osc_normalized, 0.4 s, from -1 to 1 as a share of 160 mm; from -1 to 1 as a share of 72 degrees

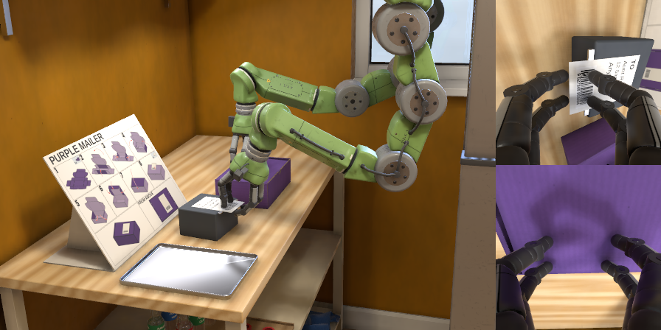R 556 -51 91, 5 0 -100, -2 100 0, 68, tips 19 -37 146, 18 47 146, -18 38 146, -18 -43 146. L 463 267 81, 43 -3 -90, 90 -8 43, 22, tips 19 19 147, 18 -20 146, -18 -20 147, -18 20 147. Base. Camera -104 1612 656, 35 -89 -31, -93 -35 -4

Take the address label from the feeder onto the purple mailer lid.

[0.000, 0.000, 0.000, 0.000, 0.000, 0.000, 0.24, 0.000, 0.020, 0.000, 0.000, 0.000, 0.000, 0.000, -0.035, 0.000, 0.000, 0.021, -0.001, 0.000, 0.000, 0.000, 0.000, 0.000, 0.000, 1.00, 0.000, -0.039, 0.000, 0.000, 0.027, 0.000, 0.000, 0.014, 0.001, 0.000, -0.030, 0.001, 0.000, 0.000, 0.000]
